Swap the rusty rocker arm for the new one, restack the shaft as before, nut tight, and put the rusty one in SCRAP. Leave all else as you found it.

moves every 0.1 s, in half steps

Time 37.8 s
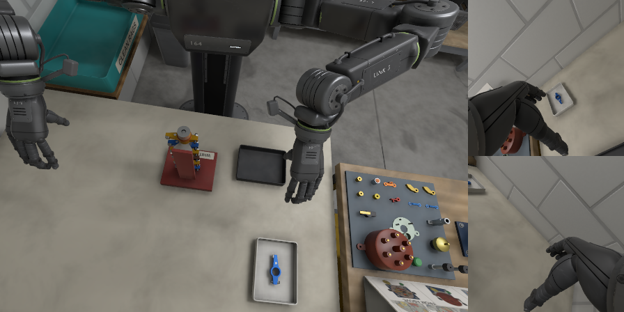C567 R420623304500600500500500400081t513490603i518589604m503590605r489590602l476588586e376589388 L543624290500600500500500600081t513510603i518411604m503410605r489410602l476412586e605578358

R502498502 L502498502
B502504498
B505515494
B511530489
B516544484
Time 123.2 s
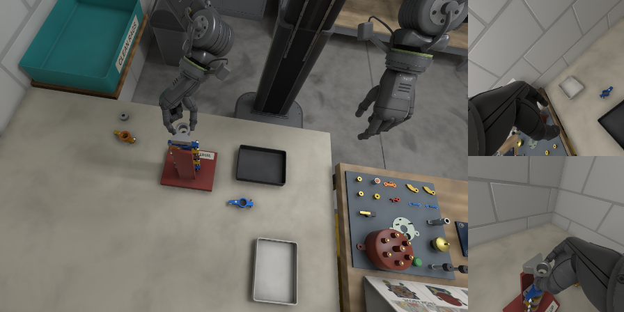C567 R483621315518587453406500465015t513520604i512558605m505537555r492533550l482533544e467584414 L573597310500600500511500599026t512487605i513435605m505463562r491466556l482467550e645524350

Rm500501498r500501498l500501499
R502490502
hold
hold
hold
R484498509
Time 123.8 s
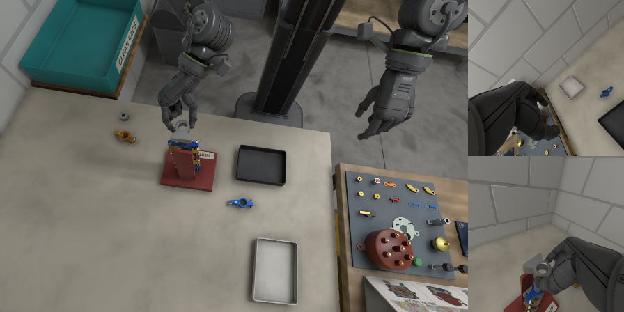C567 R483618315518587453406500465015t513520604i512558606m505538553r492534548l482534543e466583414 L573597310500600500511500599026t512487605i513435605m505463562r491466556l482467550e645524350

R459500514498500500500
R425508527496500500500
R403522534494502500500
R394550542494502500500
R404578544494502500500e484476547
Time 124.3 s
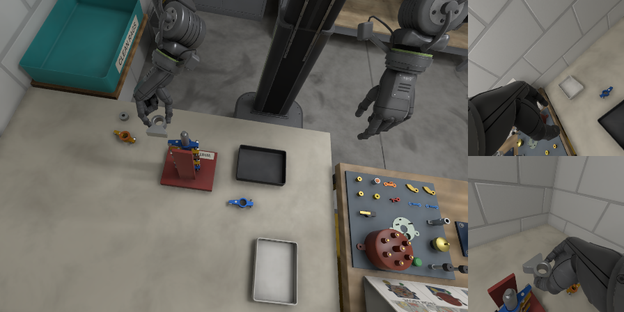C567 R467623320518585451406500466015t513520604i512558606m505538553r492534548l482534543e462577422 L573597310500600500511500599026t512487605i513435605m505463562r491466556l482467550e645524350

R422604543494502500500e495498534
R442620542494504498500e503518522
R454630540494504498500e511538514
R461634539t501519494i504479493r500501499l500501499
R461636539494502500500
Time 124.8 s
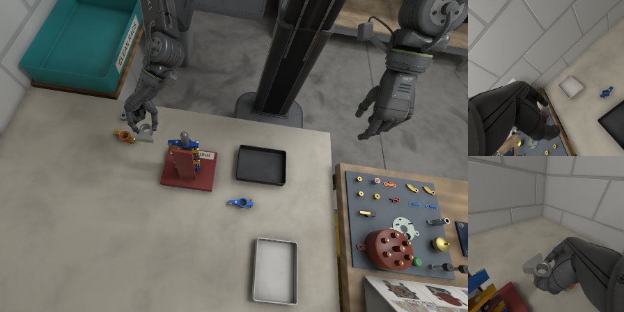C567 R455648328518583447406500467015t513520604i513558606m505538553r492535547l482535543e462580428 L573597310500600500511500599026t512487605i513435605m505463562r491466556l482467550e645524350

R461636539494502500500
R463636537
R467632533496504500500
R479620525
R487602518498502500500
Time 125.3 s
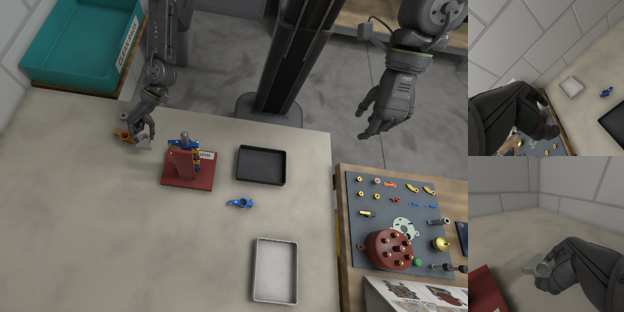C567 R448674334518581444405500468015t511520604i514558606m505538553r492535547l482535543e471596428 L573597310500600500511500599026t512487605i513435605m505463562r491466556l482467550e645524350

R496576510
R500552504t503515497i501485496r500501500
R502528502t501505499i500495499
Rt500499500i500501500r500499500
Rt500499500r500499500
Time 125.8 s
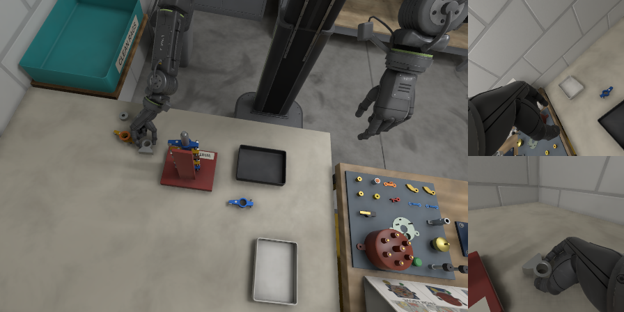C567 R447683334518581444405500468017t512519604i514560606m505538553r492536547l482535543e477604425 L573597310500600500511500599026t512487605i513435605m505463562r491466556l482467550e645524350

R502498502t500498500i501501500
Rt500498500i501502500
Rt500495500i500506500m500500501r500500501l500500501
Rt500493500i499507500m500499504r500500503
Rt501495500m500498506r499501504l500499503
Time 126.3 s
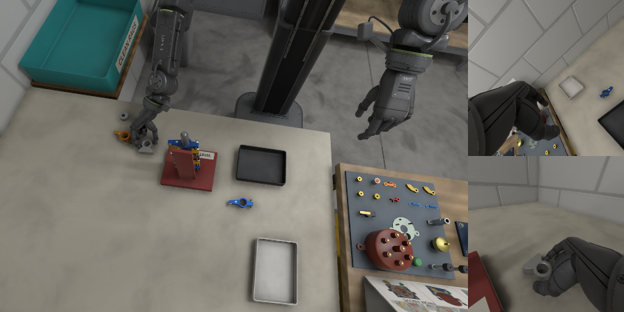C567 R447683334518581444405499468026t511513604i514566606m505537555r492535549l482535543e477604425 L573597310500600500511500599026t512487605i513435605m505463562r491466556l482467550e645524350

Rt501497500m500499506r500499505l501498505
Ri499501499m500500505r500499503
Rr500500502l500500503
Ri499500500m500500502r500500502l500500501
Rl500500502
Rm500500501r500500502
hold
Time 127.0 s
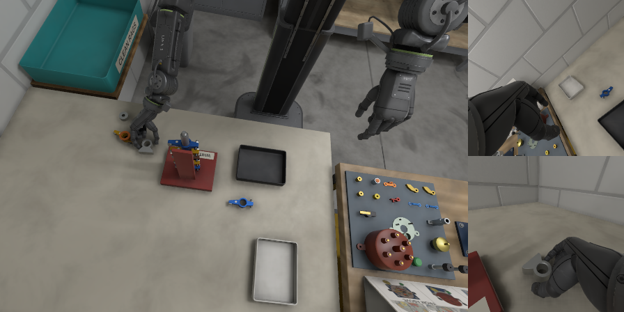C567 R447683334518581444405499468029t512511604i512568606m505536562r492534554l482533549e477604425 L573597310500600500511500599026t512487605i513435605m505463562r491466556l482467550e645524350

Rr500500501
R502486502e490486498
R504466502
R512438500502496500500
R526414497502490500500
R540394491504480500500t500501500i500499500
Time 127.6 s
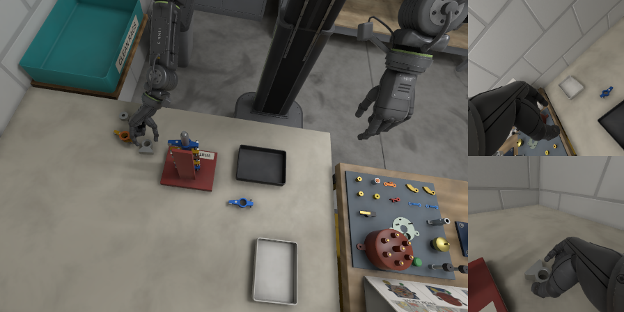C567 R449676334519581445406499467029t512511604i512568606m505537562r492534555l482533550e472598427 L573597310500600500511500599026t512487605i513435605m505463562r491466556l482467550e645524350

R555380486506472502500
R563372482508464502500t500503500i500497500
R569368483508462504500t500501500i500499500
R571366483508460504500
R571366483508460504500
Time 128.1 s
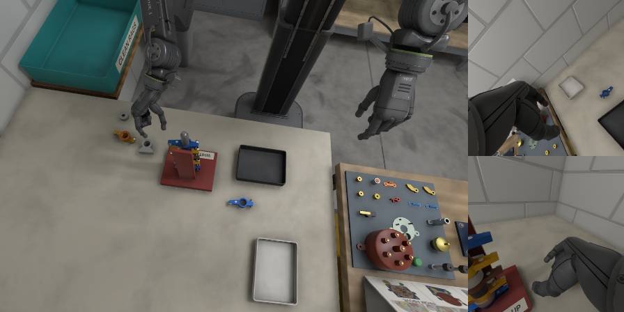C567 R460652331527584454415499448026t512513604i512566606m505537562r492534555l482533550e462579429 L573597310500600500511500599026t512487605i513435605m505463562r491466556l482467550e645524350

R573376473508464502500
R580396461506468502500
R578426453504476502500
R566458454e507514462
R545482466
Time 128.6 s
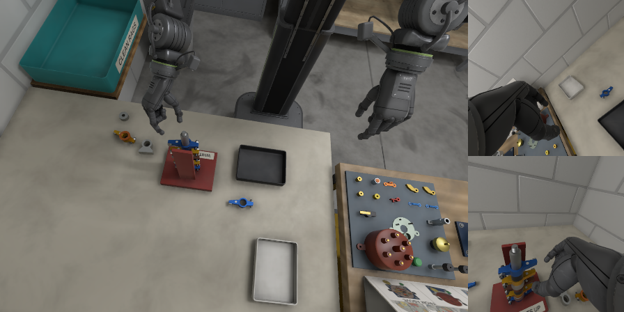C567 R475633323534587463427500432026t512513604i512566606m505537562r492534555l482533550e460573426 L573597310500600500511500599026t512487605i513435605m505463562r491466556l482467550e645524350

R527494479
R512498490
hold
hold
hold
